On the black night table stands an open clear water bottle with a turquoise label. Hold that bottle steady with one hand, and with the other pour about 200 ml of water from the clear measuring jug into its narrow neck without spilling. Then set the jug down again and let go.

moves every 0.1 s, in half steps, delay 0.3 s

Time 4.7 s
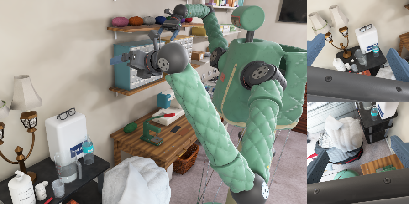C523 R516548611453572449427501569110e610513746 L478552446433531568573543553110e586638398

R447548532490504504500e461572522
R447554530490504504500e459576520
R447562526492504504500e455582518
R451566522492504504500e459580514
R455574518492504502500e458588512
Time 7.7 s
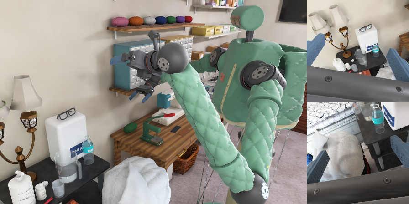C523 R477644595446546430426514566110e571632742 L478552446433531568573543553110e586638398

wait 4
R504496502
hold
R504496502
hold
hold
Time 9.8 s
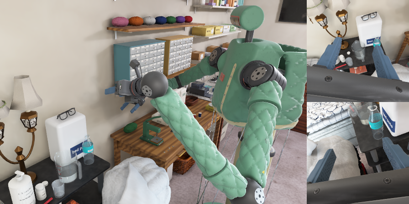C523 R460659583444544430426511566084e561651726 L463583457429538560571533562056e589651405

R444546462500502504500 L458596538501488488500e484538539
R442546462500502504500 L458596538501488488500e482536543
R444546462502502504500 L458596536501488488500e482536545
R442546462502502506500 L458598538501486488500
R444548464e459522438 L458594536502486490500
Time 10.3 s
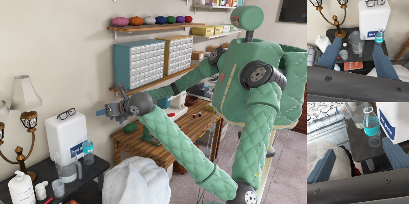C523 R444672573442543431426507567084e553662711 L451609467428545553567524570056e588661413

R444548462502502504500e457516436 L458596538502488490500
R442546462502502504500 L458598538501488488500
R446544462502502504500 L460594538501488488500
R453538470500502504500 L461586534502488490500
R463532474500500504500 L467578531502490490500e472526551
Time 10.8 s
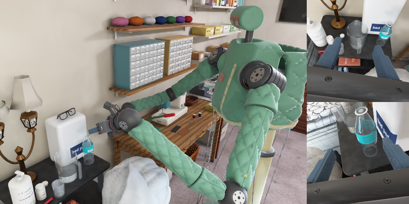C523 R428686562440542432426503568084e544669696 L439636476428552545560516578056e585670424

R473520483 L477556523502492492500
R483512489 L487534517
R494504494 L494512508500498498500
L500502502
hold
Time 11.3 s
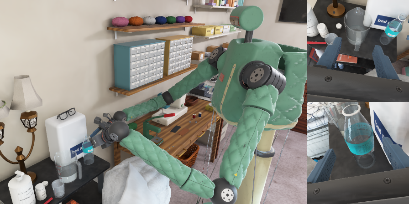C523 R416696554438540433427500568084e538672684 L429658485429558540554509584056e581677435

hold
hold
hold
L504496500
L504494502
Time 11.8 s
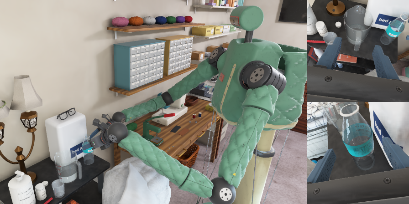C523 R415697554438541433427500568084e537672682 L428660486430559539554508584056e580677436

hold
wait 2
L498508504500498500500
L490522510500496498500
L483544519502494494500
L473558525502492492500
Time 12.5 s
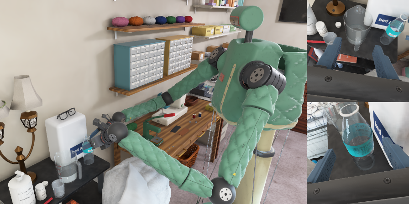C523 R415697554438541433427501568084e537672682 L428660486429559539553508584056e580677436

L467574531502490492500
L463580534502488490500e469518561
L467580533502488490500e469516563
L471566529502490492500
L479550521500492494500
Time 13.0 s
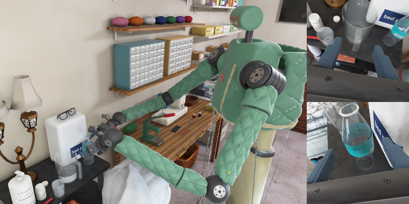C523 R415697554438541433427501568084e537672682 L421675492431563535548504588056e577680443

L487532513500494496500
L496514504
hold
hold
hold
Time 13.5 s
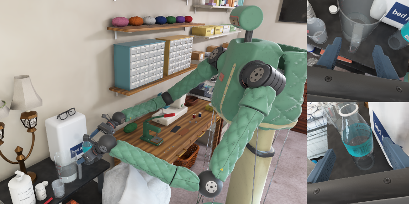C523 R415697554438541433427501568084e537672682 L414690498432567531541500591056e572683454

L502496500
hold
Le486486491
Le482468461
Le479452439
Le477444433
Le475442437
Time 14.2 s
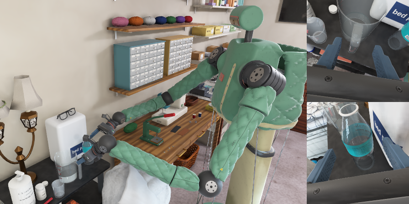C523 R415697554438541433427501568084e537672682 L414690498432567531541500591056e572683453

Le473440443
Le472436445
L502496502e472436453
Le470436457
Le468436461
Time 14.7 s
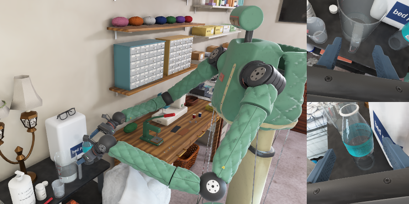C523 R415697554438541433427501568084e537672682 L414690497432567530541501591056e569670435

Le469436467
Le469434471
Le467434475
Le467436479
Le465434481
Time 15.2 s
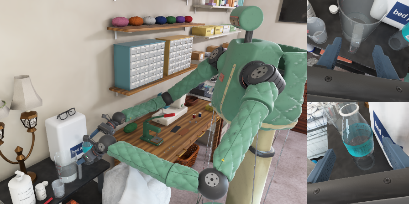C523 R415697554438541433427501568084e537672682 L414690498432567530541501591056e564653422

Le465436487
L504496502e464436492
Le466436493
Le464436498
Le462436502
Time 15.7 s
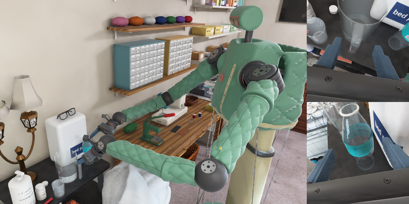C523 R415697554438541433427500568084e537672682 L414690498432567531541500591056e559636414

Le460436506
Le462438508
Le466452511
L504498502
hold
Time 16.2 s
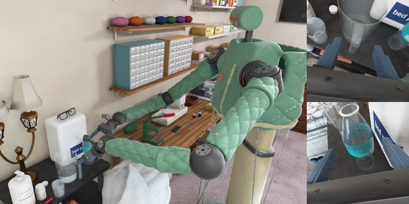C523 R415697554438541433427500568084e537672683 L414690497432567531541500591056e552619411

hold
hold
R498502494 L498504504498500496500
R489508486 L494514506496500490500
R479514477 L486530509491502482500
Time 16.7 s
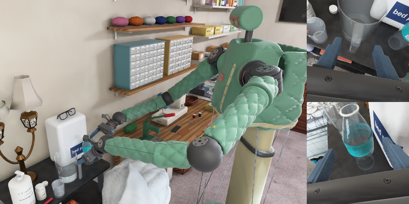C523 R415697554438541433427500568084e537672683 L414690497432567531541500591056e550612410

R473518471 L478544511489502476500
R473520469e464494452 L467558517489500476500
R475518473e468494455 L463568520491500480500
R483512479500502502500e472494461 L469556519493500488500
R489508484e477492469 L479540515
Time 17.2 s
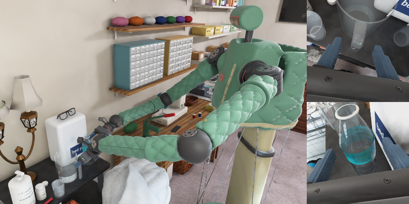C523 R410701548438541433427501568084e534672677 L410698499442577527542500591056e542609417

R493506486e477490471 L486524509
R495502486e477490473 L492516504
R498500492e479490479 L496506504
Re481490485 L500502502
hold
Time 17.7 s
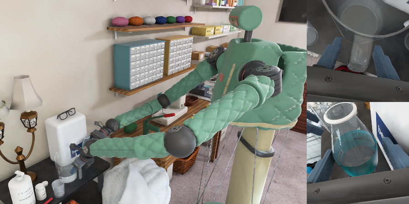C523 R405705543437540433427500569084e530672670 L402711503448582524542500591056e532613430

hold
L504496502
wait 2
R506496498
hold
R504496498
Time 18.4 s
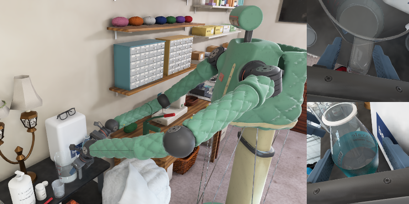C523 R404705543437540433427500569084e529672669 L402712503448582524542500591056e532614432

hold
hold
R504498500500500500497 L504496502500500500497
hold
L504496500500500500497
R504496498500500500497
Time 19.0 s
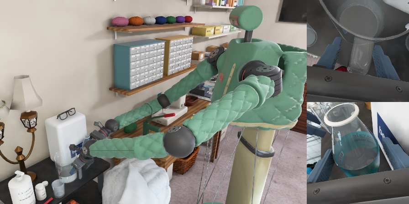C523 R405705543437540433427500569084e530672669 L402712503448582524542500591056e532614432

L502496500500500500497
R504496500500498500497
L504496502500500500497
R502496502500500500497
L504496502500500500497
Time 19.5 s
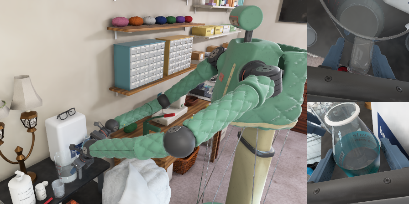C523 R405705542437540433427500569078e530672668 L402712503448582524542500591047e532614432

R504496498500500500497
R504496498 L504496500500500500497
R504498500500500500497
R504498500 L504498502500498502497
R504496500500500500497
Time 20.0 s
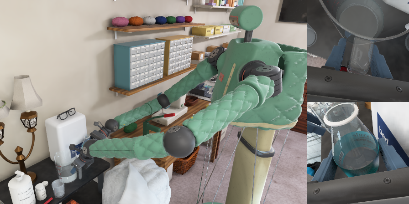C523 R405705543437540433427500568069e529671669 L402712503448582524542500591041e532614432

L504496502500500500497
R502496500500500500497 L502496500
L502496500500500500497
hold
R504498500500500500497 L504496502500500500497
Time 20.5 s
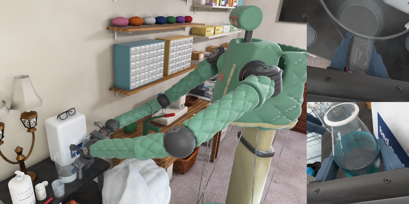C523 R405705542438540433427500568063e529672669 L402712503448582524542500591032e532614431

hold
L502496502498500500497
hold
L504496502500500500497
L504496500
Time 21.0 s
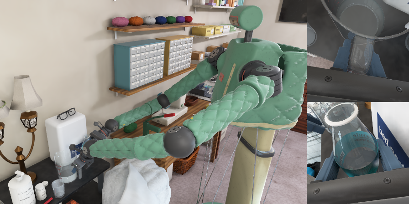C523 R405705543437540433427500568061e529671669 L402712503448582524542500591026e532614431

hold
hold
hold
hold
hold
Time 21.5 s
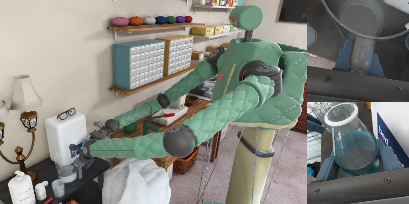C523 R405705543437540433427500568060e529671669 L402712503448582524542500591022e532614432

hold
hold
hold
L504496500500500500490
L504496500500500500490
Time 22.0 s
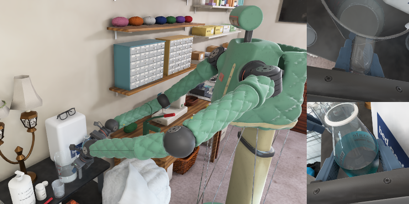C523 R405705543437540433427500568060e529671669 L402712503448582524542500591022e532614432

L504496500500500500490
hold
hold
hold
hold
